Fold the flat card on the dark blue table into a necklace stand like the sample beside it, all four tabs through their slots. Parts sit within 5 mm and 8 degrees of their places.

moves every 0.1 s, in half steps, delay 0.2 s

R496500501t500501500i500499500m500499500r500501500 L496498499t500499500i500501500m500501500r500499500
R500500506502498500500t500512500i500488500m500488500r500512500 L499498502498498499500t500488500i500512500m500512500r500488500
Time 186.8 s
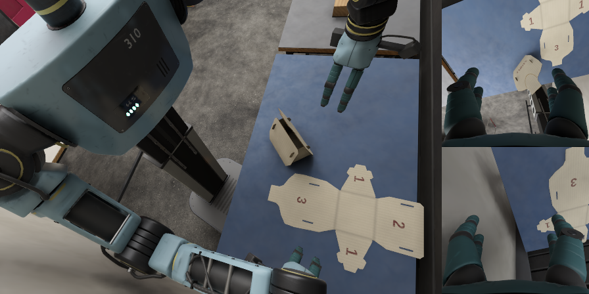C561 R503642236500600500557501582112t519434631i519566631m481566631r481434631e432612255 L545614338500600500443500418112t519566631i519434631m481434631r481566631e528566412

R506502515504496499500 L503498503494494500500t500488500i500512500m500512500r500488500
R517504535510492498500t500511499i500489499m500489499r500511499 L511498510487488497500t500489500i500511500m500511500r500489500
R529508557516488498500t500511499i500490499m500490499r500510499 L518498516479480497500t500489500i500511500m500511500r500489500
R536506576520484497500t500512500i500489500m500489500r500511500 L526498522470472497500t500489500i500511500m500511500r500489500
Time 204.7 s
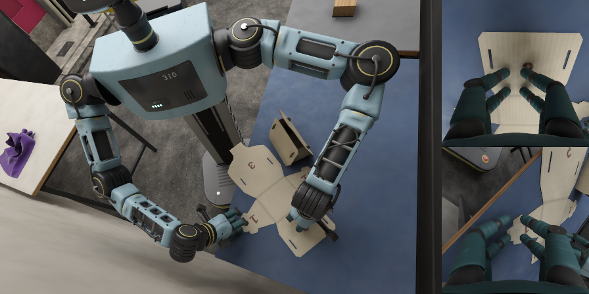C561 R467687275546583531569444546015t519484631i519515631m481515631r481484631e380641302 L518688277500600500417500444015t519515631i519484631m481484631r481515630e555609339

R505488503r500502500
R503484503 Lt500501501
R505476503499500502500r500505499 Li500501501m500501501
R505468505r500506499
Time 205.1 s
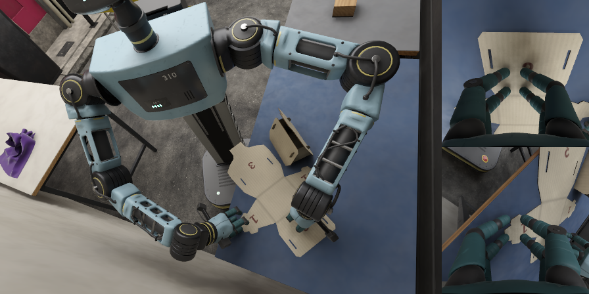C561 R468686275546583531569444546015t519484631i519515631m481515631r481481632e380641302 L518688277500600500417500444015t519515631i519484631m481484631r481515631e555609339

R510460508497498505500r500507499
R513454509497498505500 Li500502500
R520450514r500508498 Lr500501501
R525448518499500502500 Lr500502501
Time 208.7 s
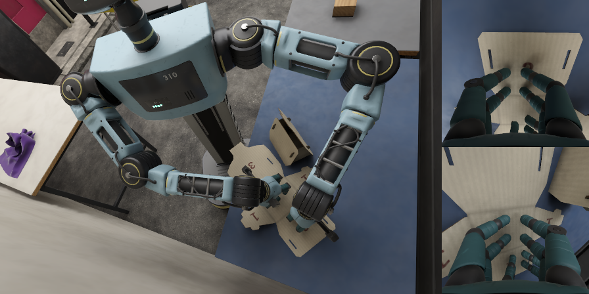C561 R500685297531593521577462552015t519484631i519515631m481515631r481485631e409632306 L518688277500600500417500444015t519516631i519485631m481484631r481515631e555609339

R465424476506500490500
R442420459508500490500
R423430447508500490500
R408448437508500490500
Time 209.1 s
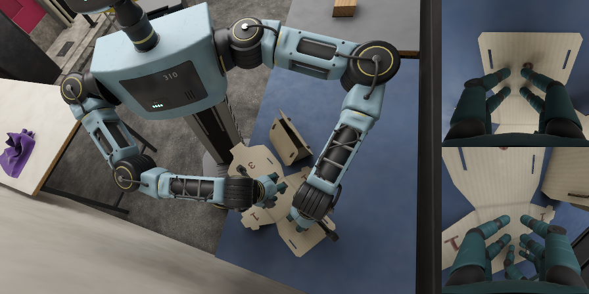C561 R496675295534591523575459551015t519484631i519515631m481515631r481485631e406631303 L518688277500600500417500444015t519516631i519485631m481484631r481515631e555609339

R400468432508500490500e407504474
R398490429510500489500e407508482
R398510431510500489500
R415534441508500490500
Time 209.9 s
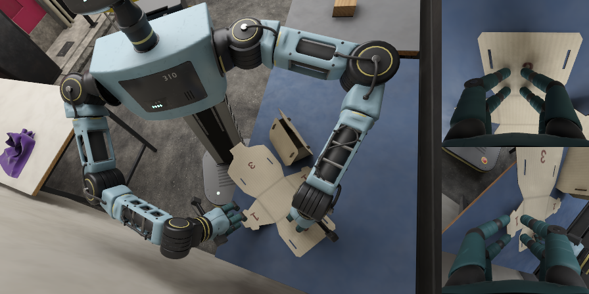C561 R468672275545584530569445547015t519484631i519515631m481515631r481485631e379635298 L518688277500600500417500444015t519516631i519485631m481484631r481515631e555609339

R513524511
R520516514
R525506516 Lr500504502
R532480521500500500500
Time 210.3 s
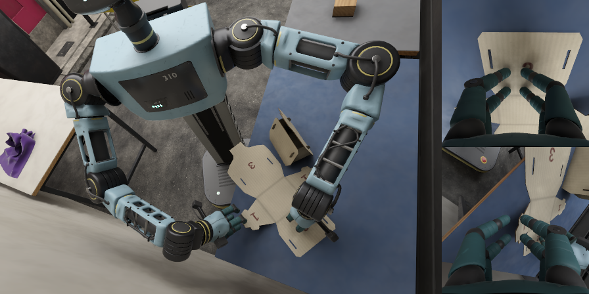C561 R468678276546583531569444546015t519484631i519515631m481515631r481485631e378637299 L518688277500600500417500444015t519516631i519485631m481484631r481515631e555609339

R540454527
R543444530
R545448530
R545458532505500495500
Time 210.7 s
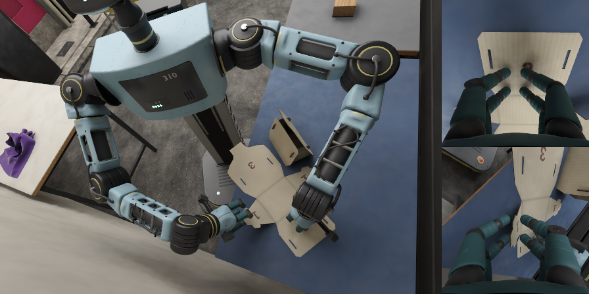C561 R474674279546583531569444546015t519484631i519515631m481515631r481484631e381637299 L518688277500600500417500444014t519515631i519485631m481484631r481515631e555609339

R548466533509500487500
R550474535514500480500
R551484537513500478500r500501500 Lr500505501
R555494538512500483500
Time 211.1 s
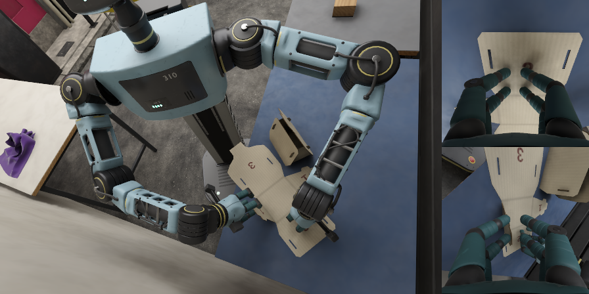C561 R482667285549580533567441545015t519484631i519515631m481515631r481484631e386635299 L518688277500600500417500444014t519515631i519485631m481484631r481515631e555609339

R557504539
R557518539501500498500
R553532538497500505500 Lm500502500
R543546532491500513500
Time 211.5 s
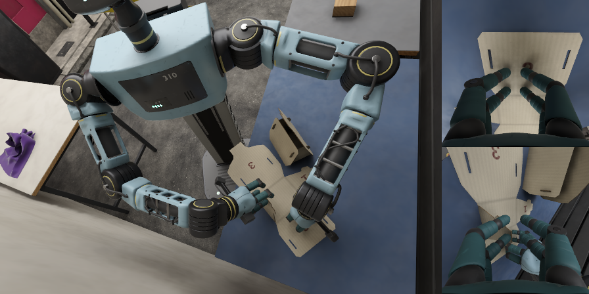C561 R491666291556574538561432541015t519484631i519515631m481515631r481484631e391638301 L518688277500600500417500444015t519516631i519485631m481484631r481516631e555609339

R535556524485500520500r500501499
R522562515482500525500
R513560509480500528500
R505552505480500528500 Lr500504502
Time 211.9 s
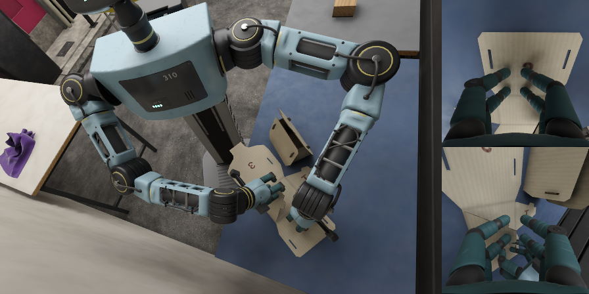C561 R499674296550580534566440545015t519484631i519515631m481515631r481485631e399637304 L518688277500600500417500444015t519516631i519485631m481484631r481516631e555609339

R502542501480500528500r500499501
R500530500485500522500
R500522500488500517500 Lr500503502
R500512500
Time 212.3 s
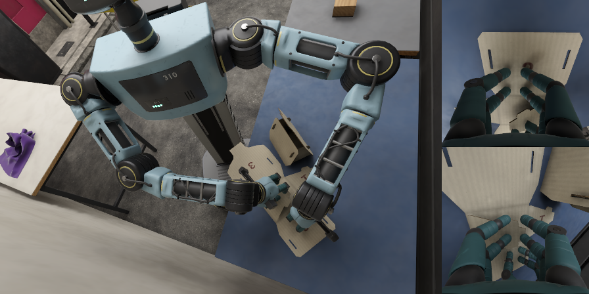C561 R500683297536590525574456551014t519485631i519515631m481515631r481485631e406634305 L518688277500600500417500444015t519516631i519485631m481484631r481516631e555609339

R500508500r500499500 Lm500502501
hold
Rr500498500
hold
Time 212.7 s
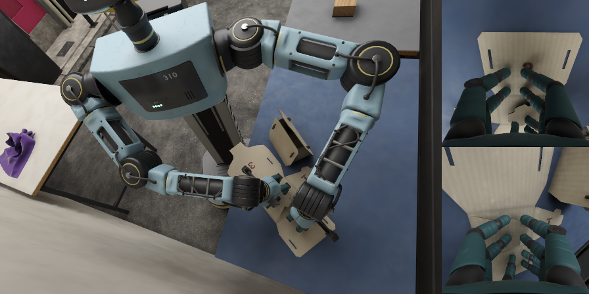C561 R500685297531593521577463552014t519485631i519515631m481515631r481485631e409633306 L518688277499600500417500444015t519516631i519485631m481484631r481516631e555609339

Rr500498501
Lr500503501
hold
Lm500501500
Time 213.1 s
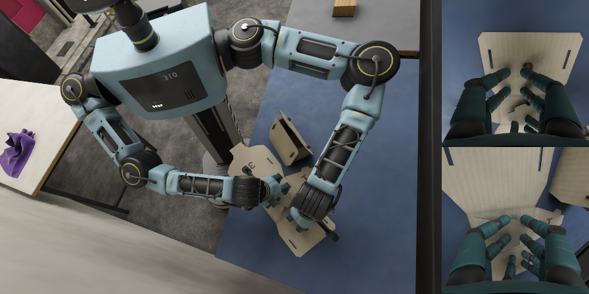C561 R500685297531593521577463552014t519485631i519515631m481515631r481484631e409633306 L518688277499600500417500444014t519515631i519485631m481485631r481516631e555609339

hold
R500502498 Lr500502501
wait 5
Lt499501500
hold
Lt499501501
Lt500501501r500502501
hold
hold
hold
hold
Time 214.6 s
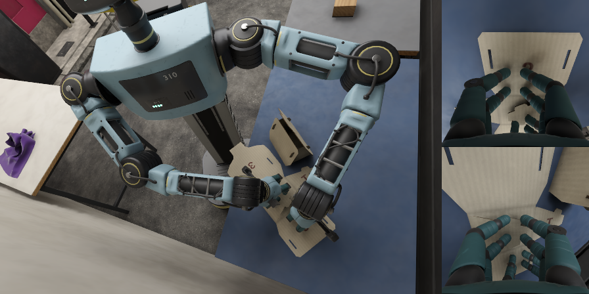C561 R500685297531593521577463552014t519485631i519515631m481515631r481485631e409633306 L518688277499600500417500444014t518515631i519485631m481484631r481516631e555609339

Lr500501502
Lt501502501
hold
R500500500 Lr500501501
R497492503499500502500
R490480509494500508500
R474464521489500515500r500498500e489480482
R459454533485500522500r500499500
R442458541482500527500r500501500 Lt500503501
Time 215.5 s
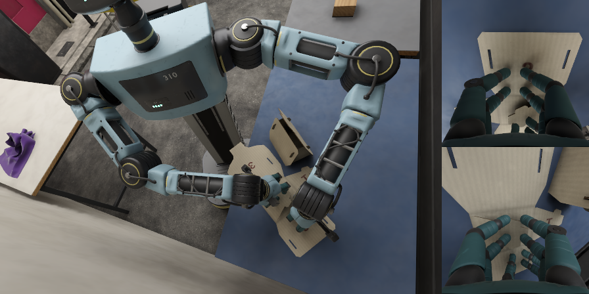C561 R499683297529594519578465553014t519485631i519515631m481515631r481484631e409632306 L518688277499600500417499444014t519515631i519485631m481484631r481516631e555609339

R431476546481500530500
R432506542481500532500 L504506507497500503500m500502500
R443534535481500530500 L510494516494500508500
R463544524485500524500 L523476535488500517500r500501500
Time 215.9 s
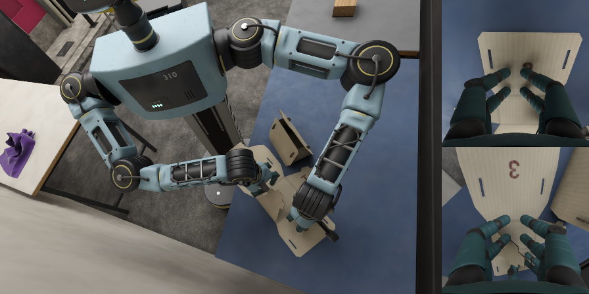C561 R489678304515599509582483555014t519485631i519515631m481515631r481484631e406629302 L518688277499600500417499444014t519515631i519485631m481484631r481516631e555609339

R479540516488500517500 L537458559482500525500t500501500
R490522511494500510500 L547450581477500531500t500499499m500499500r500499499
L553454594476500535500t500498499
R497502503 L556466599474500537500
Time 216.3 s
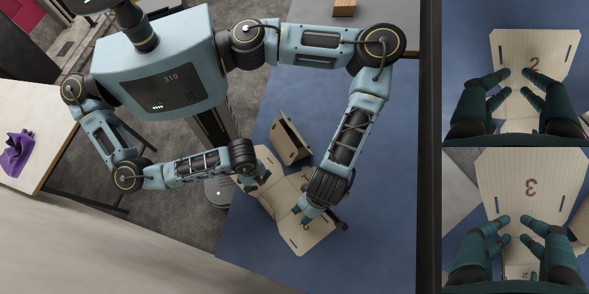C561 R483684307502600500583498556014t519485631i519515631m481516631r481485631e405630303 L523684282489599493418486445017t519518632i519485631m481486631r481517632e559607350

L556476599474500537500m500499500r500499500e491468659
L554490600476500537500e476474644
L549500595478500534500e469484623
L534512576482500527500
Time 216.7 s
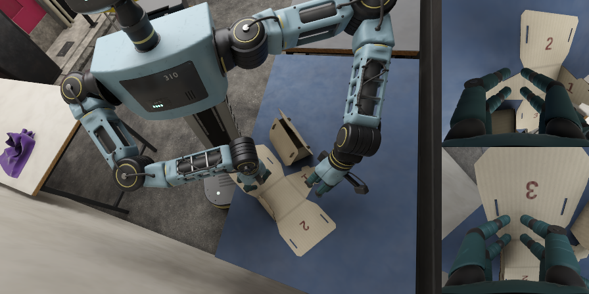C561 R483685307500600500583500556014t519485631i519515631m481515631r481485631e406630303 L532678298469592479423462449015t519516631i519485631m481485631r481516631e562601378

L520518553486498520500
R496500501 L507516527
L501510510497500505500
hold
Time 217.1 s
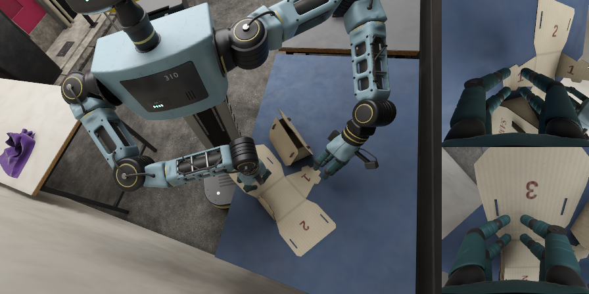C561 R483685307500600500583500556014t519485631i519515631m481516631r481485631e406631303 L538680310455584469431445453015t519516631i519485631m481485631r481515631e557599394

hold
hold
hold
L499498502
hold
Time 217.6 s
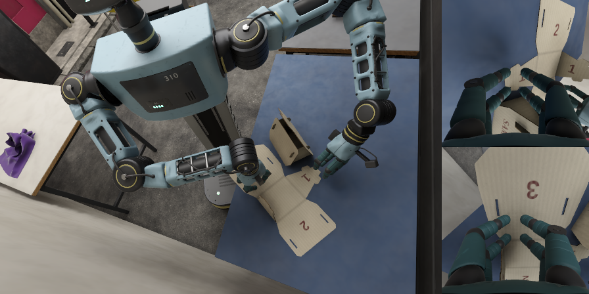C561 R483685307500600500583500556014t519485631i519515631m481515631r481485631e406631303 L538681311454583469431444454015t519516631i519485631m481485631r481515631e557599395

R497500505
hold
hold
hold
hold
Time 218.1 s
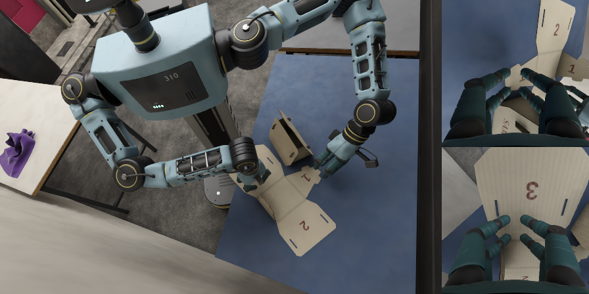C561 R483685308500600500583500556014t519485631i519515631m481516631r481485631e406631303 L538681311454583469431444454015t519516631i519485631m481485631r481515631e557599395

R499508502 L494512501
R500518502500498500500 L492526500
R500526502 L490534501
R499528502 L491532498500498500500
R499520502 L491522498
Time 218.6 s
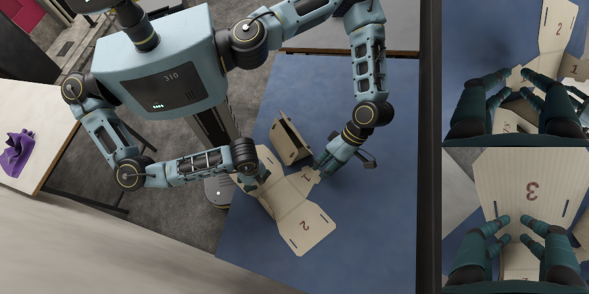C561 R483687308500600500583500556014t519485631i519515631m481516631r481485631e406631303 L537683311454583469431444454015t519516631i519485631m481485631r481515631e557599394

L489510497
L488504495
L488502495
L488498495
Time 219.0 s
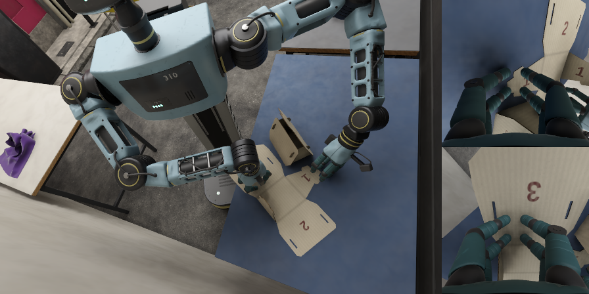C561 R483688308500600500582500557014t519485631i519515631m481515631r481485631e407632304 L536687310454583469432444453015t519516631i519485631m481485631r481515631e558599392

Rt500500501 L490494494
Rt500501499i500497499m500497499r500503499 L491490496
Rt500505498i500492497m500492497r500508497 L493486496500500498500
Rt500506498i500490497m500490497r500510497 L493478496m500504500
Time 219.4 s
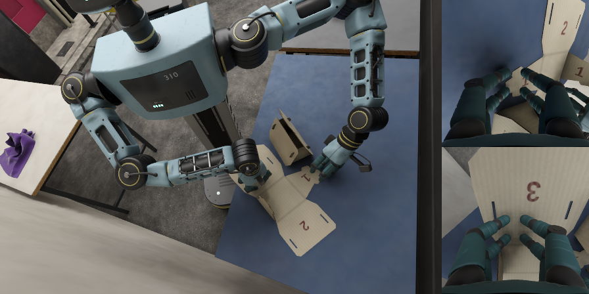C561 R483688308500600499582501557014t519484631i519515631m481515631r481484631e407632304 L535686310454583469431445453015t519516631i519485631m481482631r481515631e558599391

Rt500507498i500489496m500489496r500513496 L491468496501500498500m500506499
Rt500507499i500492497m500492497r500511497 L488458495501500498500m500508499
Rt500497502i500509503m500509503r500492503 L484454494503500497500m500510498
Rt500494503 L479448489503498495500
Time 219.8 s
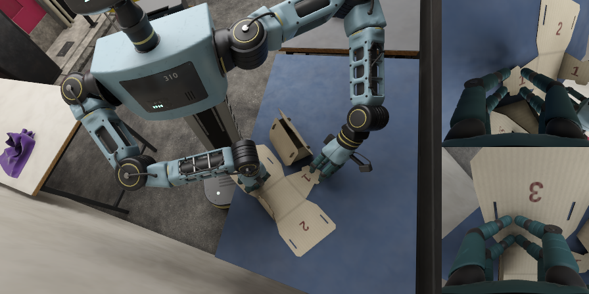C561 R483689308499600500582501557000t519489628i519505627m481506628r481493628e407632304 L535683309455584470430446453015t519516631i519485631m481479633r481515631e558599392

R499508502t500492504i500510504 L476446485m500501499
Rt500493504i500507503m500508503r500491503 L470446481m500498500
Rt500492504i500506503m500507503r500491503 L463450476
Ri500506502m500507502r500492502 L458454473497502505500
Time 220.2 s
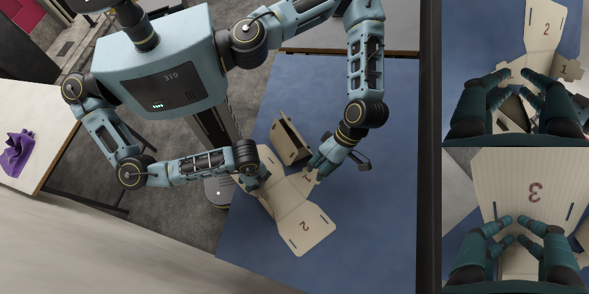C561 R483689308500600500582500557007t518488630i519511630m481512629r481489629e407632304 L531674307458586471429449451015t519516631i519485631m481487631r481515631e557597394

Rt500491503i500506502r500492502 L455460470492502510500
Ri500507502m500506502 L453466469489500515500
Rt501490503m500506502r500493502 L448472466488500517500
L448482464486500520500
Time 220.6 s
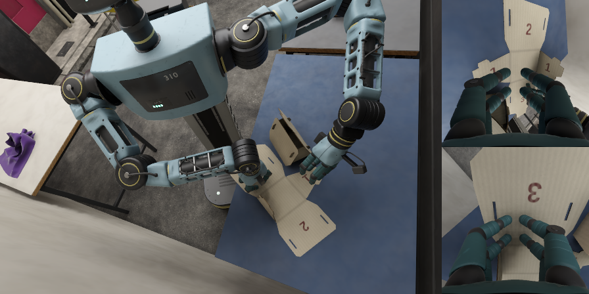C561 R483688308500600500582500557010t518487631i519514631m481515631r481485630e407632304 L525667303455584469431445453015t519516631i519485631m481485631r481515631e558597392

Rt501490503i500506502 L446490464486500520500
Rt500490503 L443500463488500517500
Rt500489503r500494503 L443510463
Ri500506502 L443524463499500502500
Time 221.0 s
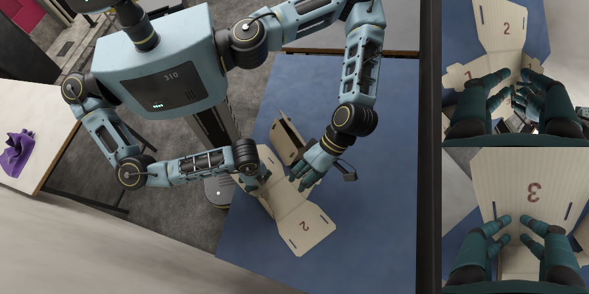C561 R484688308500600500582500557012t519486631i519515631m481516631r481484631e407632304 L517664297447577464436436457015t519516631i519485631m481485631r481515631e559599388

Ri500506501r500495502 L448536466503500495500
Rt500490502m500503501r500495502 L456550472509500487500
L466562480514500480500
Rm500502501 L478564487518500473500
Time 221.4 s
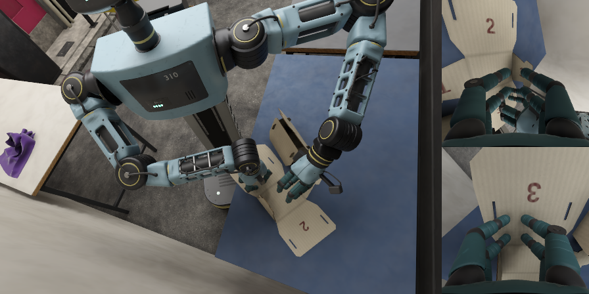C561 R484688308500600500582500557016t519484631i519517632m481517632r481484631e407632304 L507668290445575463438434458015t519516631i519485631m481485631r481515631e561601379

Ri500502501 L485562491519500470500
Rt500493502m500501501r500496502 L493550496519498470500
Ri500501500 L495542497518498473500e498508445
Ri500500501 L498530499513498478500e495506456
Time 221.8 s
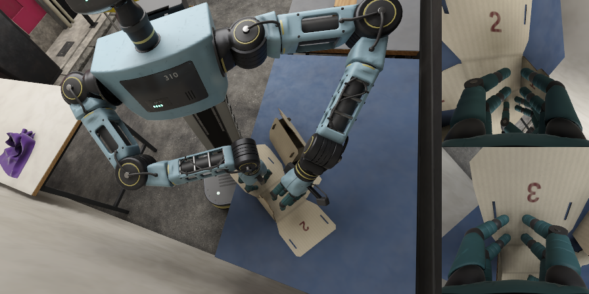C561 R484688308500600500582500557020t519482631i519518632m481517632r481484631e407632304 L504679288457585471429448452015t519516631i519485631m481485631r481515631e562604367

Rt500494502i500499500 L498520499510500483500
Rt500495502m500501500r500496501 L498512500
Ri500498500m500499500 L498506500
L498502500501500498500
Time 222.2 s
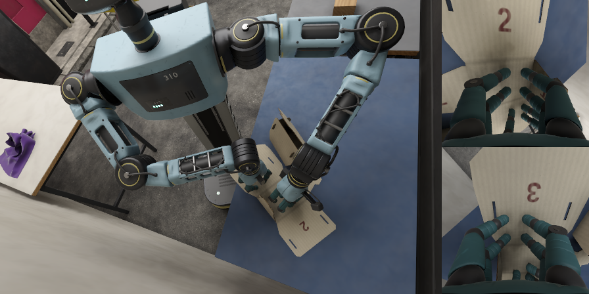C561 R484688308501600500582500557020t519482632i519518632m481517632r481484632e407632304 L504685288467592478424461448015t519516631i519485631m481485631r481515631e561606359

Rt500496502
Ri500497499r500497501
Rt500497501m500499499
Ri500497499m500498499
Rt500497501i500499500
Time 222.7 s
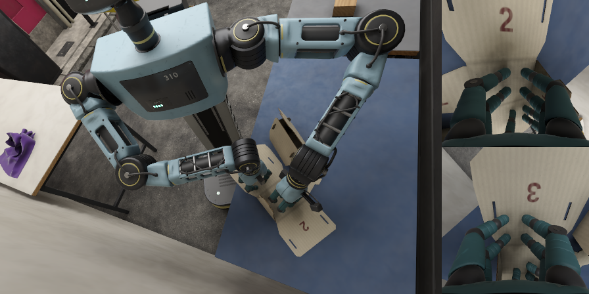C561 R484688308500600500582500557019t519483632i519517632m481517632r481484632e407632304 L504685288469593479424462447015t519516631i519485631m481485631r481515631e561606358

Rr500497501
Rt500497502m500498500
L498500500
L500502500
Rt500497501
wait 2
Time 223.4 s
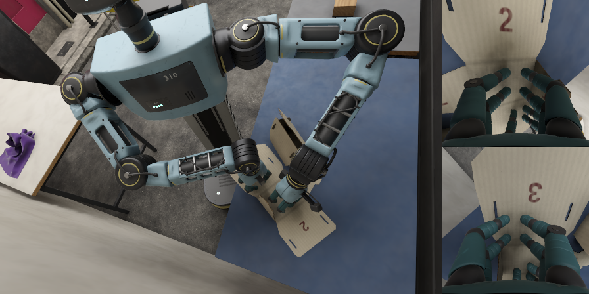C561 R483688308500600500582500557015t519484631i519515631m481515631r481484631e407632304 L503685288469593479424462447015t519516631i519485631m481485631r481515631e561606358

L503490505498500500500
Rt500498501 L516482513497500503500
Ri500501500 L538474528495502505500
L562474542494502510500
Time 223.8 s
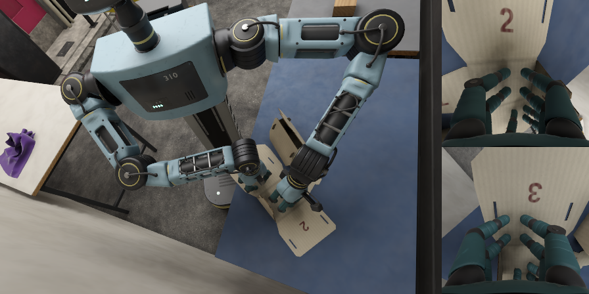C561 R483688308500600500582500557015t519484631i519515631m481515631r481484631e407632304 L504685288469593478424462448015t519516631i519485631m481485631r481515631e561606358

L580478554493502512500
Rm500499499 L590484562493502512500
L592490563491502513500
L594494563491502513500
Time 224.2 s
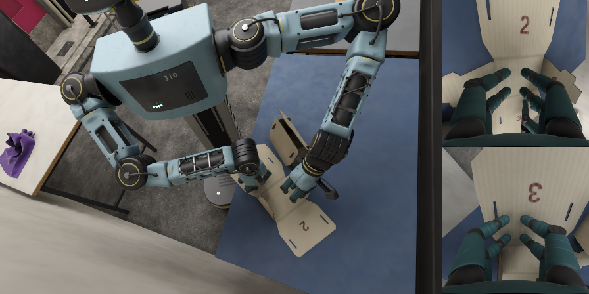C561 R483688308500600500582500557015t519484631i519516631m481515631r481484631e407632304 L514681295464590475426456450015t519516631i519485631m481485631r481515631e562603371

Rt500498501m500501500r500497501 L592498561491500513500
Rm500501501 L585504559493500512500
Rt500499501 L568508547494502510500e485502547
L548512533
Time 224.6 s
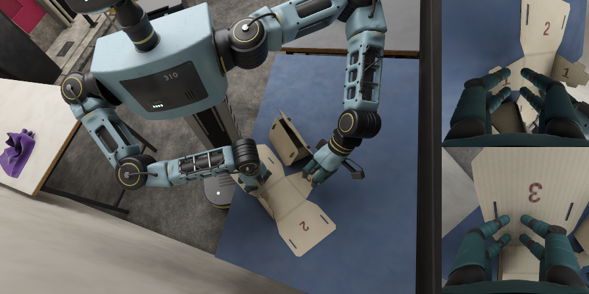C561 R483688308500600500582500557015t519484631i519516631m481515630r481484631e407632304 L530680305457585471429448453015t519516631i519485631m481485631r481515631e559599388

L525514516499502502500
L506518507
Rm500501500 L495524497500500500500
L491530496
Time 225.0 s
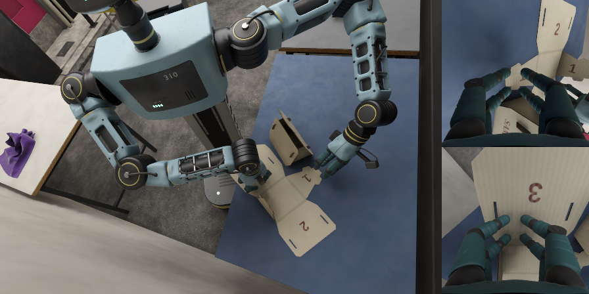C561 R483688308500600500582500557015t519484631i519516631m481515631r481484631e407632304 L538682311453583469431444454015t519516631i519485631m481485631r481515631e557599394

L493526496
Ri500499500 L493520498
L493512496
Rr500497502 L490506494
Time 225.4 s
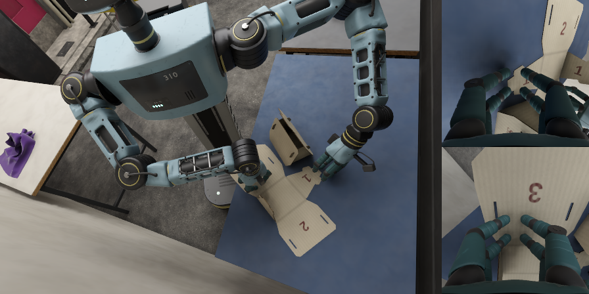C561 R483688308500600500582500557015t519484631i519516631m481515631r481485631e407632304 L537686310453583469431444455015t519516631i519485631m481485631r481515631e558600392

Rm500501501 L488502493
L488502493i500499501
Rt501499501 L488498495m500498501
L490496494
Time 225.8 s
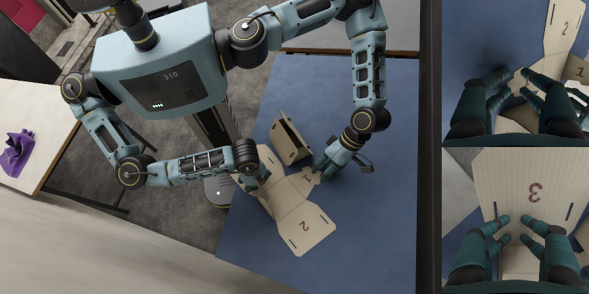C561 R483688308500600500582500557015t518484631i519516631m481515631r481484631e407632304 L537687309453583469431444454015t519516631i519485631m481485631r481515631e559600390

Rm500501500 L491492496
L493488498500500500500
L493478498501500498500m500503500
Rt501499501 L493472496
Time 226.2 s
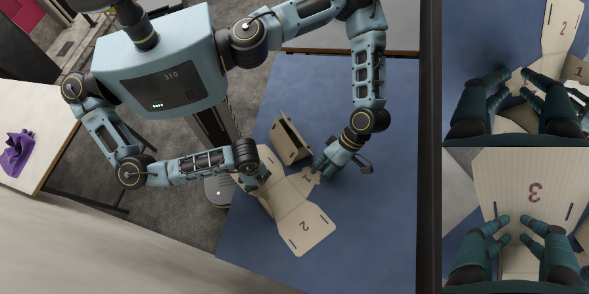C561 R483688308500600500582501557015t519484631i519515631m481515631r481485631e407632304 L536686309454583470430445454015t519516631i519484631m481481632r481515631e559600390

L493476498m500506499
L493486498m500507498
L496494499500498500500m500508498
Rr500496501 Lm500509497
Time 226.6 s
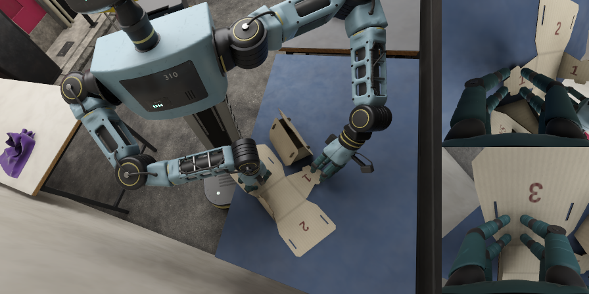C561 R483688308500600500582501557014t519485631i519515631m481516631r481485631e407632304 L535682309455584471429446454015t519516631i519484631m481480633r481515631e558599392

Rt500499501 Lm500510497
Lm500510497
Lm500510497
L493496498500500500500m500510497
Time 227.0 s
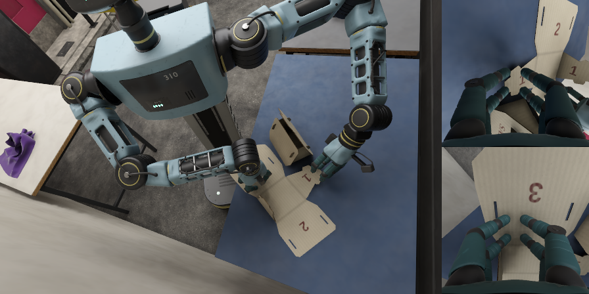C561 R483688308499600500582501557014t519484631i519515631m481516631r481485631e407632304 L535682309455584470430446454015t519516631i519484631m481481632r481515631e558599392

L493490496m500510497
L488480495500500498500m500510497
L485472491501500498500m500511497
L481462488
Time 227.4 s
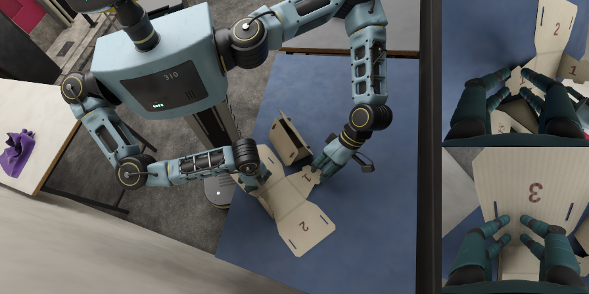C561 R483688308499600500582501557014t519484631i519515631m481516631r481484631e407632304 L535681308455585471429447454015t519516631i519484631m481482631r481515631e558599392

L474456486501500498500m500511497
L466454482
L462454479m500510497
L454456474499500504500
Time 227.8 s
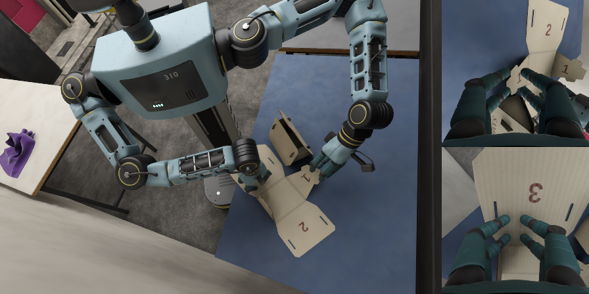C561 R483688308499600500582501557015t519484631i519515631m481515631r481484631e407631304 L533675307457586472428449453015t519516631i519484631m481484631r481515631e558598393

L450460471496500509500
Rt500500501r500498501 L447466468491500515500m500502500
L448472466488500517500m500495502
L448478466486498520500m500492503
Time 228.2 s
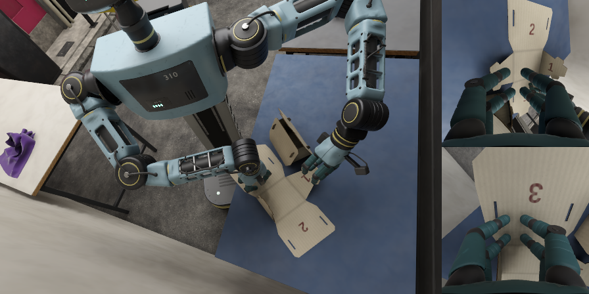C561 R483688308499600500582501557014t519484631i519515631m481516631r481484631e407632304 L526667303455585471429447454015t519516631i519484631m481493628r481515631e558598391

Rt500499500 L446486466485500522500e508512482
Rm500499500 L444494465486500520500e510512475
L443504463m500497501e509512461
Ri500501500 L443516463m500498500e510510450
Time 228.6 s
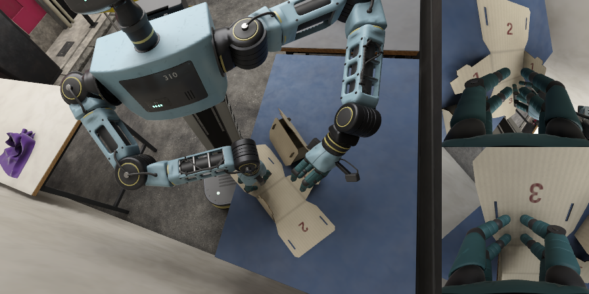C561 R483688308500600500582500557014t519485631i519515631m481516631r481484631e407632304 L517664297446577465436436458015t519516631i519484631m481487631r481515631e559599388

L444532465500500500500
Rm500499501 L451546469506498492500
L461560477512498483500
Rt500500501 L473566484516500475500
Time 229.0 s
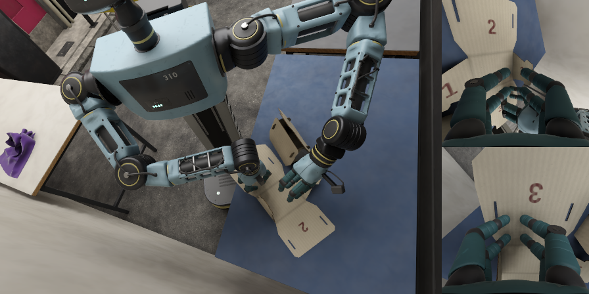C561 R483688308500600500582500557014t519484631i519515631m481516631r481484631e407632304 L508667290444574464438433460015t519516631i519484631m481484631r481515631e561601381

L483564490517500471500
L490556494517500471500
Rr500499501 L495546497517500471500
Rt500501500 L498534499514500474500
